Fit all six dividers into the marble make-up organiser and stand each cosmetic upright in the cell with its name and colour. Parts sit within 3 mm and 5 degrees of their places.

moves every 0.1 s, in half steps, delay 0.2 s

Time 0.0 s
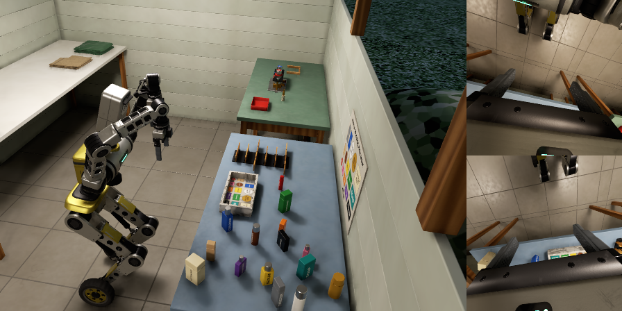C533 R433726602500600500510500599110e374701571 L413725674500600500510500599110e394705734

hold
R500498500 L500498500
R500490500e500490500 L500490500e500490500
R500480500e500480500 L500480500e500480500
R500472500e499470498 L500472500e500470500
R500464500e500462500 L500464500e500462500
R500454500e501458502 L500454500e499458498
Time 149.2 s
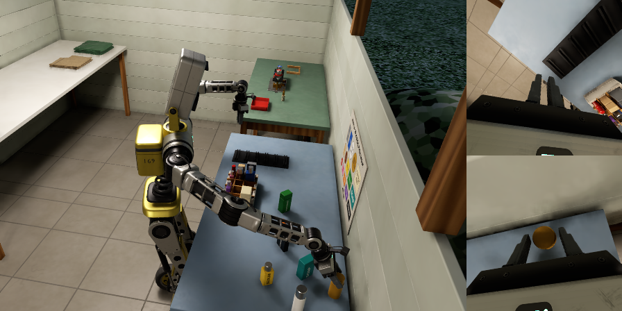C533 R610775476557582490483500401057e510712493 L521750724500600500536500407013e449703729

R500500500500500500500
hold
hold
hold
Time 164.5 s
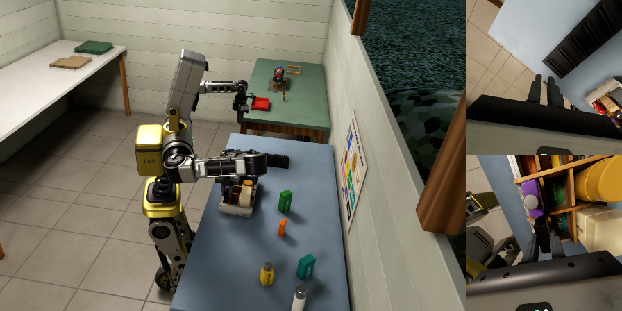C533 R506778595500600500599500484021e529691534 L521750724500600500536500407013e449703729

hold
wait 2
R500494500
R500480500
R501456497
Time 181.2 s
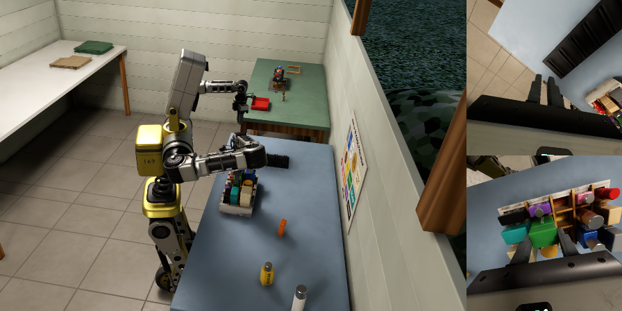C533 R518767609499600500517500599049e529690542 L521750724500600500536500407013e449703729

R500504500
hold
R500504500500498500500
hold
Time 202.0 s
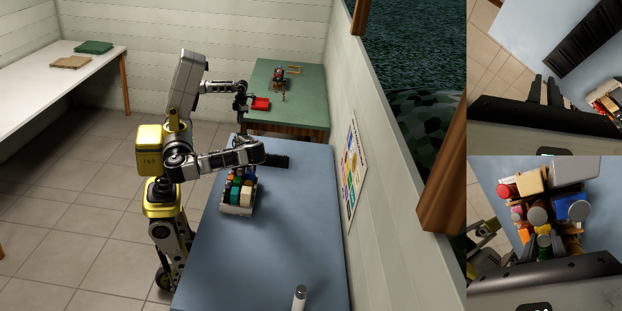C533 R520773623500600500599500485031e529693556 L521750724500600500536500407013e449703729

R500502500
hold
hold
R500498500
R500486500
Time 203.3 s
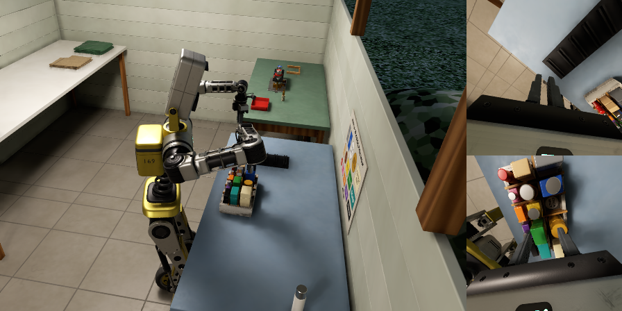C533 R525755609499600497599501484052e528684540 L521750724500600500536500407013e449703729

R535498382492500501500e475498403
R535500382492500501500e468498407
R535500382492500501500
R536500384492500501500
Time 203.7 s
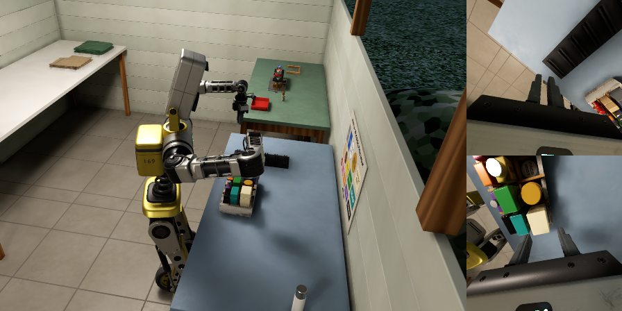C533 R532754583498600492599500484052e522684517 L521750724500600500536500407013e449703729

R536498384492500501500
R535498382492500501500
R536498384492500501500e453512438
R536500384492500501500e454510446
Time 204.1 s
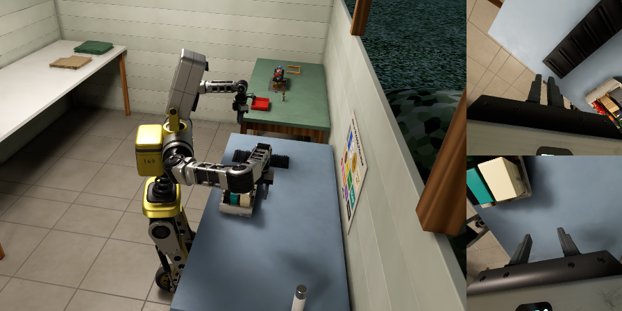C533 R540754557498599487599500484052e512687499 L521750724500600500536500407013e449703729

R536498384492500501500e456514454
R535498382492500501500e458516459
R537500381492500501500e463516466
R538498383492500501500
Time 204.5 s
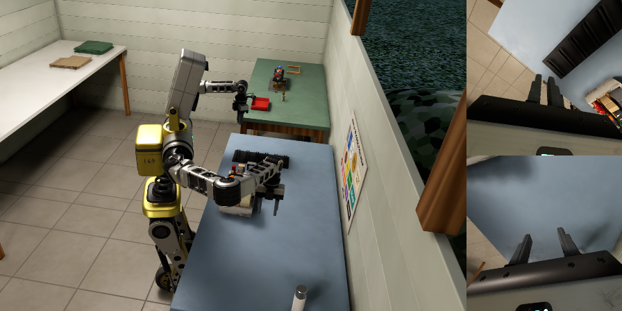C533 R548753531497598482599501485052e502690488 L521750724500600500536500407013e449703729

R536498384492500501500
R536498384492500501500
R536500384492500501500
R536500384492500501500
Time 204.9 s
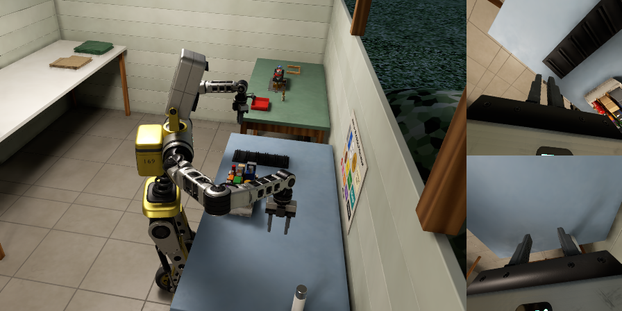C533 R556753505496597477599501484052e496694483 L521750724500600500536500407013e449703729

R538498383492500501500e498496501
R538498383491500499500
R538498385491500499500
R535508393492500501500
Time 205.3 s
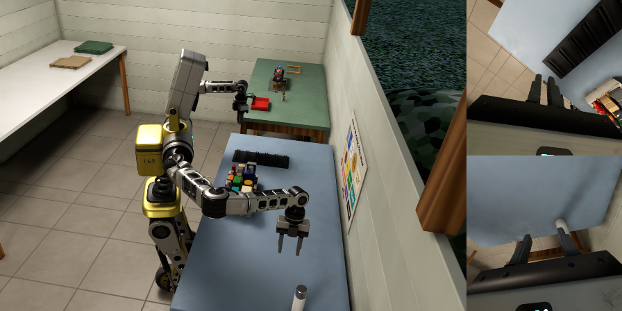C533 R564753479495596471599501484052e496694482 L521750724500600500536500407013e449703729

R534516403494500500500
R526518429
R519514457496498499500
R512508479
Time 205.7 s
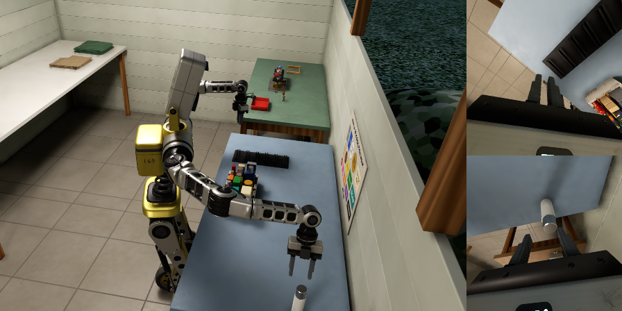C533 R570756458493594468599501483052e502697486 L521750724500600500536500407013e449703729

R506504492
R503502497499500498500
hold
hold
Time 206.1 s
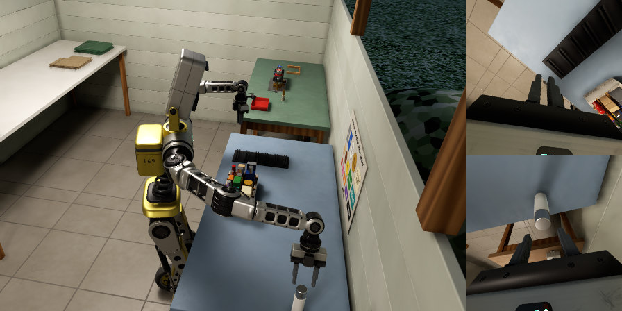C533 R571757455494594466599501484052e504698488 L521750724500600500536500407013e449703729

R501510502
R498522501
R498538501500502500500
R500548500
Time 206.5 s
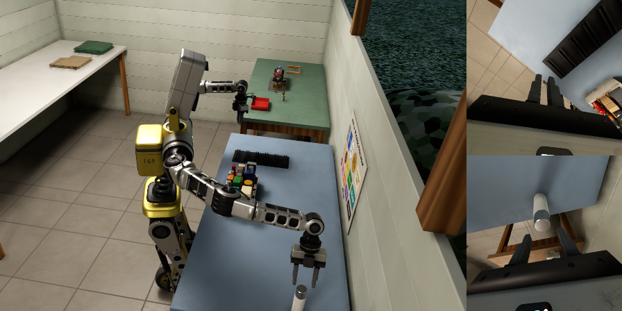C533 R571759455494594466599500484052e504698488 L521750724500600500536500407013e449703729

R500542500
R500528500
R500514500
hold
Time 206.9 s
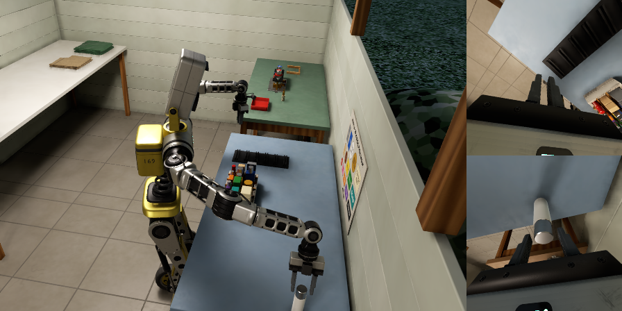C533 R571768455494594466599500483052e505702488 L521750724500600500536500407013e449703729

hold
R500498500499500498470
hold
R500500500500500500500
hold
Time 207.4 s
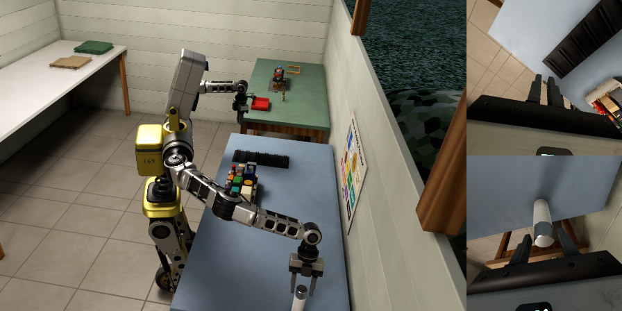C533 R571768455495594466599500483035e504702488 L521750724500600500536500407013e449703729

hold
hold
R500486500
R498472507500502500500
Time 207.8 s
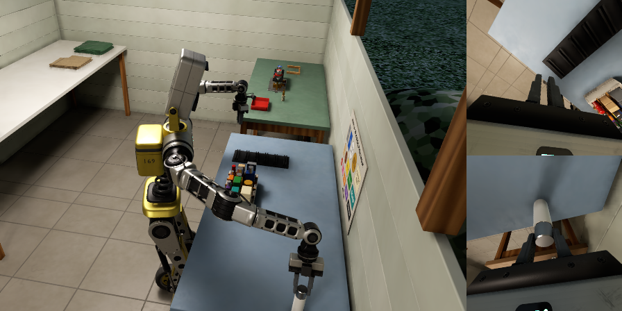C533 R571768455495594466599500483034e505702488 L521750724500600500536500407013e449703729

R489464548500512500500
R479462592500524500500
R472464620500532500500e490470497
R469468629500536500500e499472504
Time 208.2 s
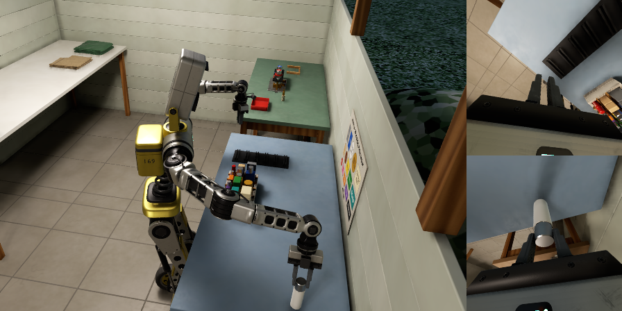C533 R569762466492594467597500475034e502698486 L521750724500600500536500407013e449703729

R467472630501536502500e508480510
R470472627501536502500e514482516
R471472624500536500500e521478522
R471470624500534500500
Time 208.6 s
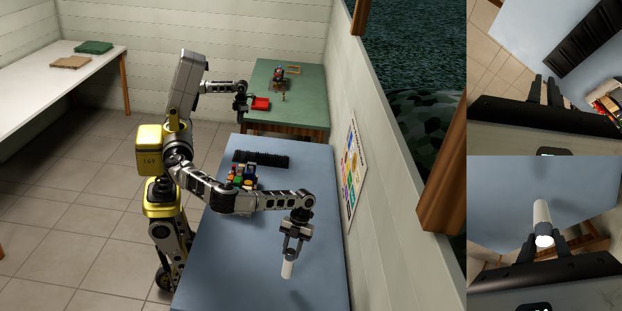C533 R562755493483594470587500450034e503693488 L521750724500600500536500407013e449703729

R470470625500534500500
R470472627500534500500
R472472626503534501500
R472470626503534501500
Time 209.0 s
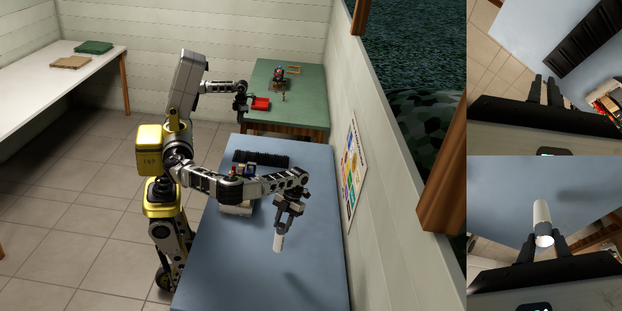C533 R555749520477594474571498430034e509689494 L521750724500600500536500407013e449703729

R472470626500534500500e533474552
R472472626500534500500e533472558
R472472626500534500500e532476561
R471472624500534500500e529478564
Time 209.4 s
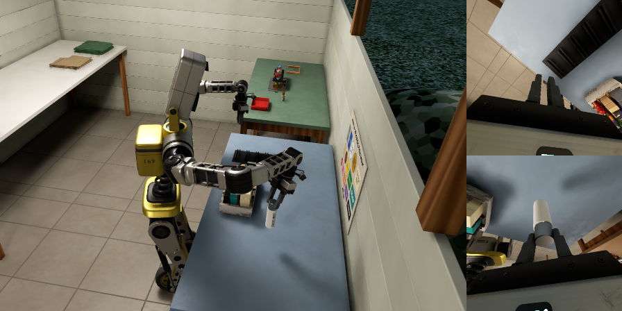C533 R549743547471594481551499414034e516684505 L521750724500600500536500407013e449703729

R471472624501534502500e526478567
R472470626503534501500e523478571
R474472626502534499500
R474474626500534500500
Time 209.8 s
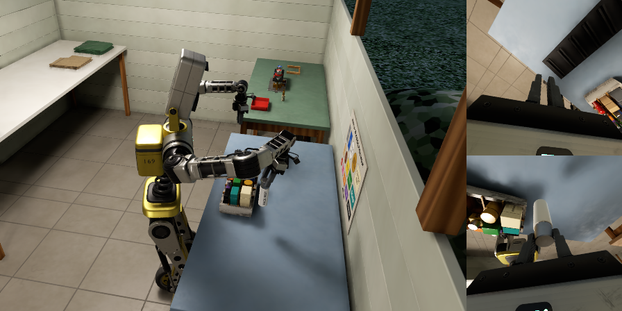C533 R543736574466594489528499404034e522679520 L521750724500600500536500407013e449703729

R474480626500534500500
R473484624500534500500
R474486619500532500500
R476486608502530499500
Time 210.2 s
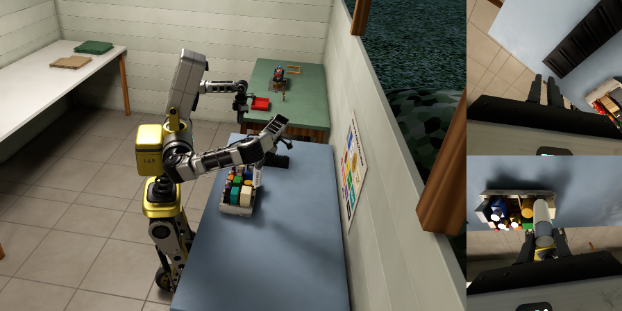C533 R537732602465594498503498400034e525676538 L521750724500600500536500407013e449703729

R483490580502522499500
R490494550500514500500
R494496525500508500500
R498498511
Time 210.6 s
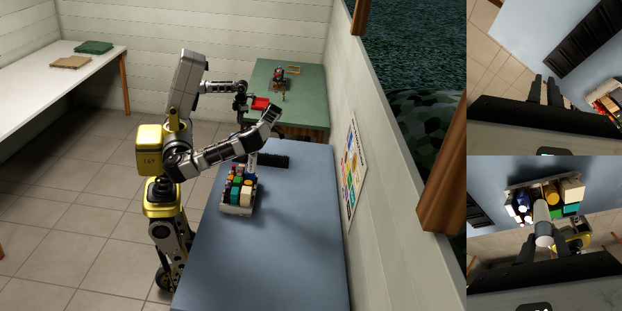C533 R533730620465594504486499401034e524675551 L521750724500600500536500407013e449703729

Re495492504
hold
hold
hold
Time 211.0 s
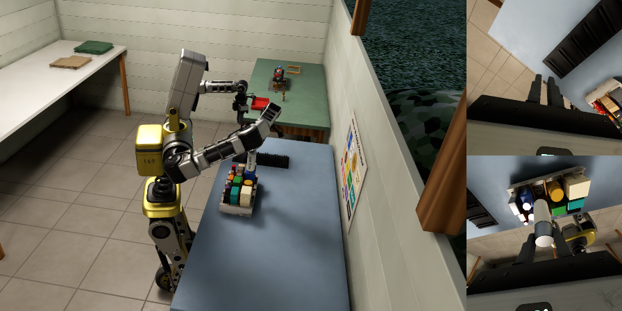C533 R532730622465594505484499401034e523674553 L521750724500600500536500407013e449703729

hold
R499514498
R499532498
R499562498500502500500
R499586498
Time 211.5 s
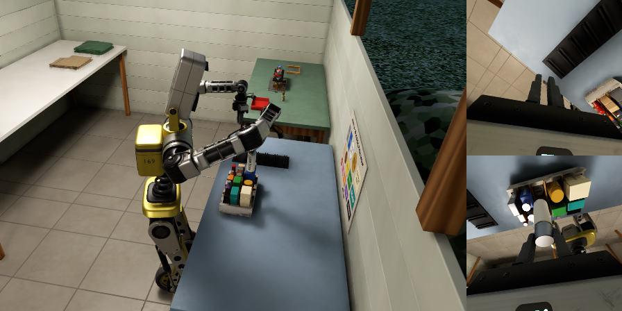C533 R532733621465594504484499401034e524676552 L521750724500600500536500407013e449703729

R500594500500500500500
R500590500
R500580500
R500568500
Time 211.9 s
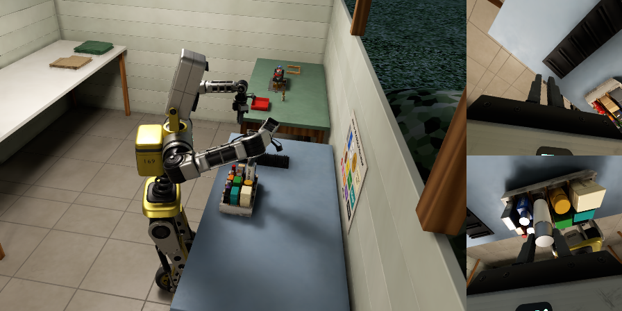C533 R532753621465594504484499401034e528685553 L521750724500600500536500407013e449703729

R500548500
R500530500
R500514500
R500504500
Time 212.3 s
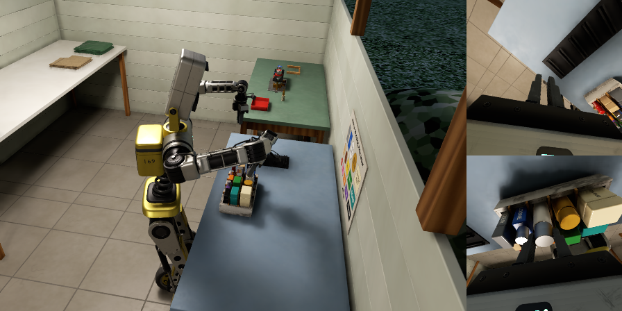C533 R532764621465594505484499401035e529690554 L521750724500600500536500407013e449703729

hold
hold
R500500500
hold
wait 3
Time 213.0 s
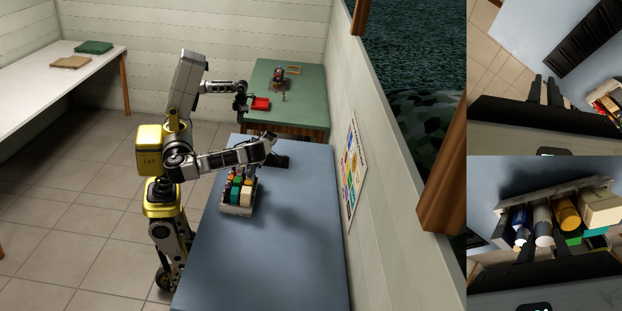C533 R532764621465594504484499401034e529690554 L521750724500600500536500407013e449703729

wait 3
R500500500500500500510
R500502500500500500507
R500504500
hold
hold
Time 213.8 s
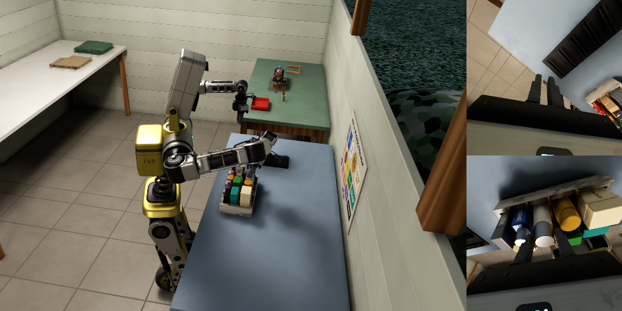C533 R532764621465594504484499401041e529691554 L521750724500600500536500407013e449703729

hold
R500496500
R500484500
R500466500
R501440496
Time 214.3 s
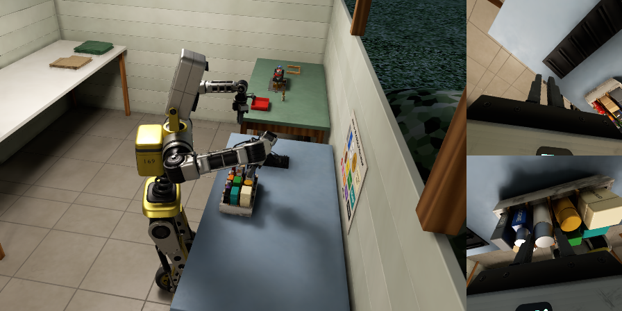C533 R532763621466594505484499401041e529690553 L521750724500600500536500407013e449703729

R500424489499500498500
R503432467499500496500
R507452440499500492500
R512478413498500488500
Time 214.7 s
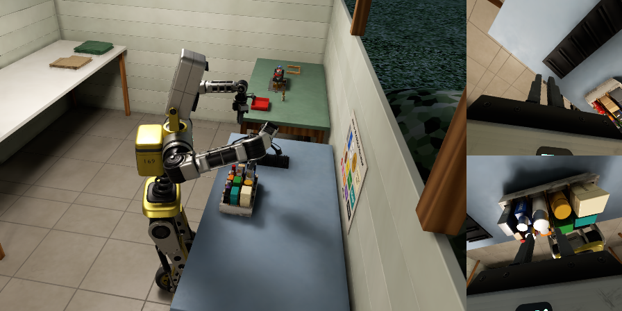C533 R533749618467594504484499401041e527682549 L521750724500600500536500407013e449703729

R516498393497500486500
R517506384497500486500
R516508382497500484500
R514510383497500484500e459488402
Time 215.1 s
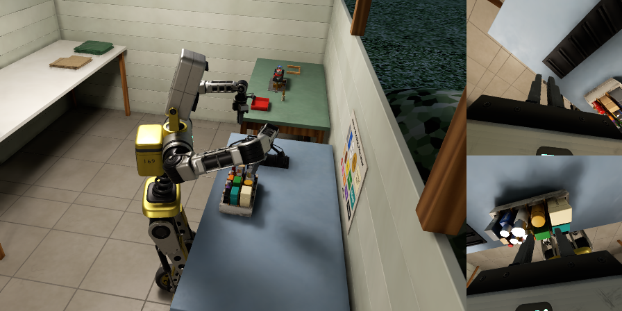C533 R536747596477597503483499401041e523677528 L521750724500600500536500407013e449703729

R514510383497500484500
R516510382497500484500
R517510384497500484500
R516508393497500486500
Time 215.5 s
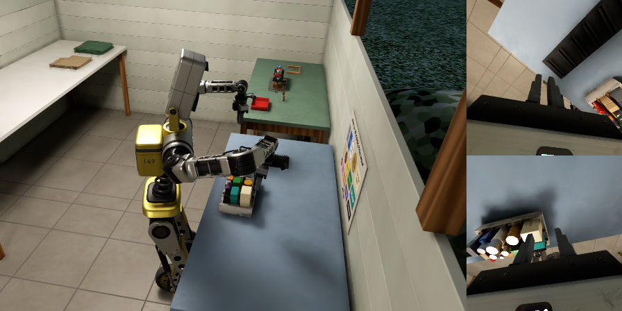C533 R539749570489599502483500401041e513677507 L521750724500600500536500407013e449703729

R512506407498500488500
R509504433497500491500e463532449
R505502460
R502502482
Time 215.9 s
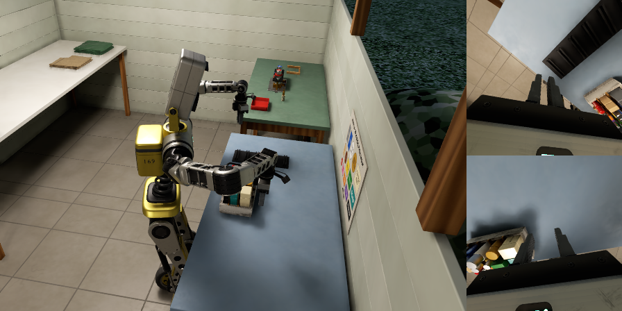C533 R542750550499600501483500401041e503683491 L521750724500600500536500407013e449703729

R501500496499500498500
R500500500
hold
hold
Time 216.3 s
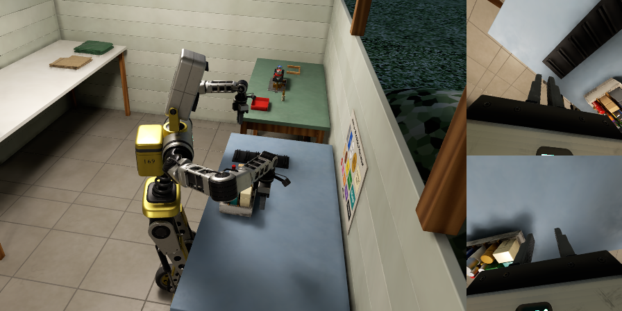C533 R542750548500600500483500401041e501684489 L521750724500600500536500407013e449703729

hold
hold
hold
hold
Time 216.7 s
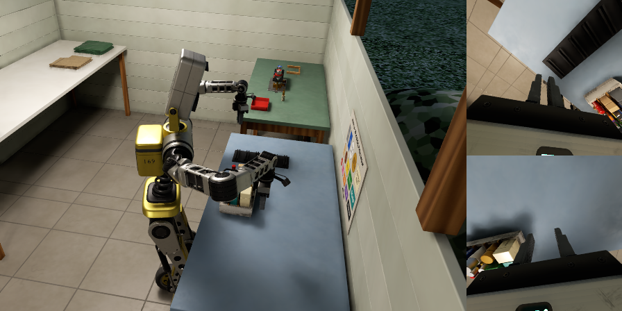C533 R542750548500600500483500401041e501684489 L521750724500600500536500407013e449703729

hold
hold
hold
hold
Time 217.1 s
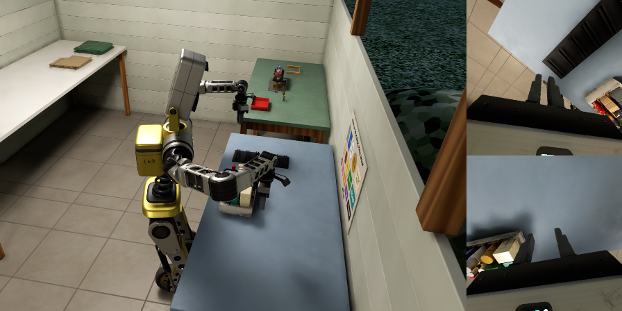C533 R542750548500600500483500401041e501684489 L521750724500600500536500407013e449703729

done
